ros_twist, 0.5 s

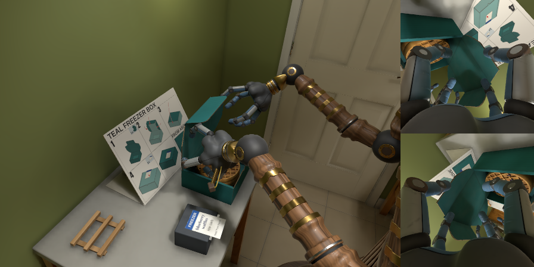R 649 -55 1044, 54 59 -60, -71 71 5, 103, tips 0 -63 178, 60 0 179, 0 59 179, -65 -1 178. L 565 219 1042, 77 -21 -61, 21 97 -6, 102, tips 0 63 178, 59 0 179, 0 -59 179, -66 3 178. Base. Camera 77 799 1671, 53 -62 -59, -74 -67 4

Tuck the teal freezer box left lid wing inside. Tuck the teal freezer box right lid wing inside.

right_twist: {linear: {x: 0.018, y: -0.097, z: 0.005}, angular: {x: -0.13, y: 0.03, z: 0.49}}
right_gripper: {position: 0.100}
right_thumb: {thumb_x: 0.000, thumb_y: 0.006, thumb_z: 0.002}
right_index: {index_x: 0.000, index_y: 0.000, index_z: 0.000}
right_middle: {middle_x: 0.000, middle_y: 0.000, middle_z: 0.000}
right_ring: {ring_x: 0.008, ring_y: 0.001, ring_z: -0.001}
left_twist: {linear: {x: -0.033, y: 0.091, z: 0.007}, angular: {x: 0.09, y: 0.09, z: -0.50}}
left_gripper: {position: 0.101}
left_thumb: {thumb_x: 0.000, thumb_y: -0.006, thumb_z: 0.002}
left_index: {index_x: 0.000, index_y: 0.000, index_z: 0.000}
left_middle: {middle_x: 0.000, middle_y: 0.000, middle_z: 0.000}
left_ring: {ring_x: 0.010, ring_y: -0.004, ring_z: 0.002}
cmd_vel: {linear: {x: 0.000, y: 0.000}, angular: {z: 0.000}}
